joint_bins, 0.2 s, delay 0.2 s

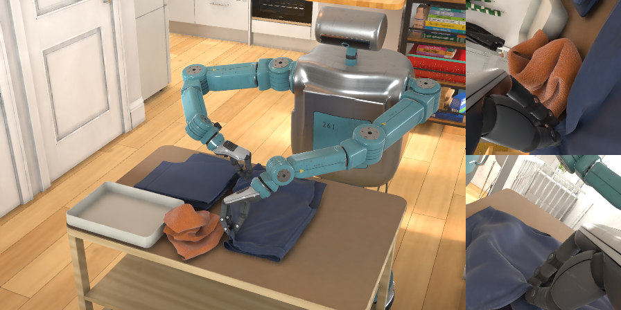R joints 82 75 -82 110 133 -58 -65, 410 -232 860, -14 28 -95, 13 96 26, 0, tips 14 34 124, 21 47 124, 4 46 125. L joints 89 -15 -84 35 71 -35 -28, 676 -162 836, 44 1 -90, -28 95 -13, 0, tips 15 -37 126, 23 -51 126, 5 -50 127. Torso joints 204. Base. Camera 1942 439 1829, -80 -38 -47, -43 91 0

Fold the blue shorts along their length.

128 120 127 119 124 127 129 0 128 128 128 128 128 128 128 128 128 128 128 128 128 128 128 128 0 128 128 128 128 128 128 128 128 128 128 128 128 128
